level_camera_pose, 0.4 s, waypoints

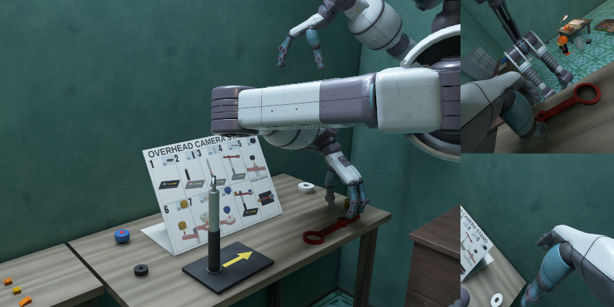R 244 159 1511, 0 100 0, -86 0 51, 119, tips 21 -14 152, 34 130 154, 9 130 155. L 351 566 1224, 0 100 0, -66 0 75, 54, tips 22 -21 153, 34 -95 155, 9 -95 154. Camera 627, 0 31 95, 100 -1 0
R561540628500600500414500551119t500500500i500500500m500500500 L588641556500600500434500575054t500500500i500500500m500500500

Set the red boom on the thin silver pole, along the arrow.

Rm499500500 L588651556500600500434500575054
